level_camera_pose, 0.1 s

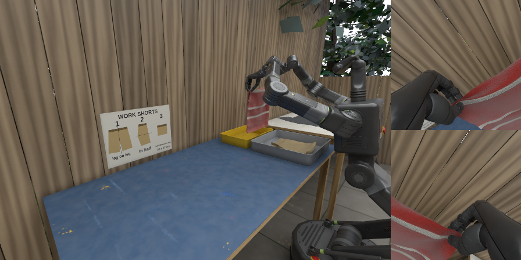R 547 72 1495, -19 96 20, -66 -27 70, 3, tips 15 35 124, 24 51 126, 4 56 126, -13 47 122, -28 49 109. L 374 89 1335, -19 96 20, 65 28 -71, 4, tips 17 -40 123, 22 -59 126, 4 -58 127, -13 -50 122, -27 -52 109. Base. Camera 491, -1 26 97, 100 3 0
R637518624481596520434473570003t500500500i500500500m500500500r500500500l500500500 L593522584481596520565528429004t500500500i500500500m500500500r500500500l500500500 B500500500

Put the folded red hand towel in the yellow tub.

R637518624481596520434473570000t504528488i495483492m501490495r500499500l500501500 L593522584481596520565528429000t501480491i498516493m500510495 B501491500
